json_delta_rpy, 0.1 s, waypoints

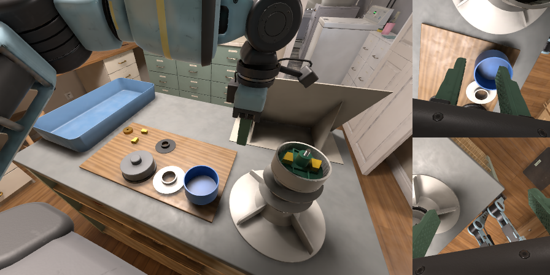R 439 -332 307, 0 0 -100, -57 -82 0, 110. L 500 62 232, 0 1 -100, -100 -5 0, 38. Base. Head 23 42. Camera 206 32 473, 69 28 -67, 38 -92 0

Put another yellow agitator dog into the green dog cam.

{"right": {"position": {"x": -0.1, "y": -0.3, "z": 0.5}}, "left": {"position": {"x": 8.6, "y": 57.7, "z": -20.0}, "rotation": {"roll": 0.2, "pitch": -0.1, "yaw": -2.3}}, "base": {"forward": 0.3, "left": -0.4, "turn_left": 0.0}, "head": {"pan": -0.2, "tilt": 0.0}}
